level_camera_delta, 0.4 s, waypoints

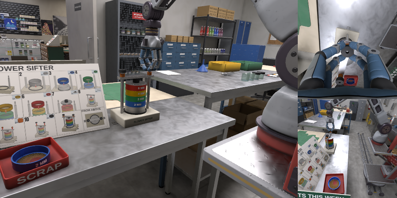R 11 129 934, 0 100 0, 75 0 -66, 8, tips 19 -12 145, 18 12 146, -18 12 146, -18 -12 146. Base. Camera 382, 2 29 96, 100 -6 0

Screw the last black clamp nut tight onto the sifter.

R500499500500500500502t500499500i500501500m500501500r500499500 B500499500
